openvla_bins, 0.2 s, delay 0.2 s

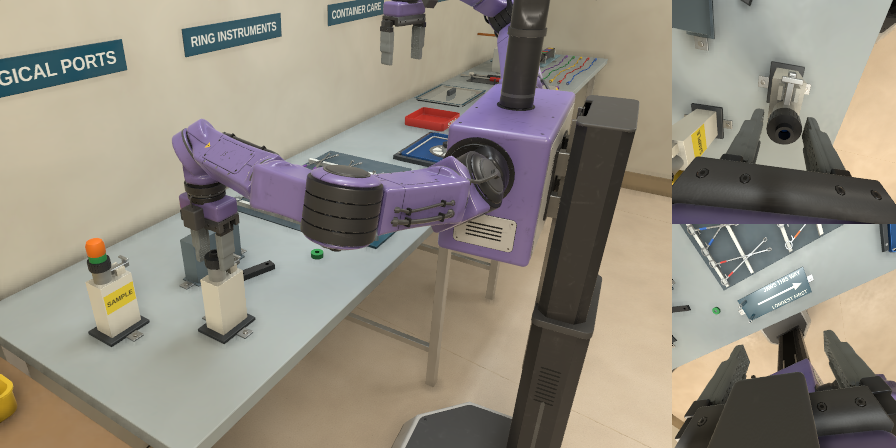R 156 -397 1288, 0 88 47, 74 -32 59, 94. L -219 61 983, 1 89 46, 83 26 -50, 48. Base. Camera 671, 0 -89 -47

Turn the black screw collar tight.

128 128 128 128 128 128 255 128 128 129 128 96 110 131 128 128 128
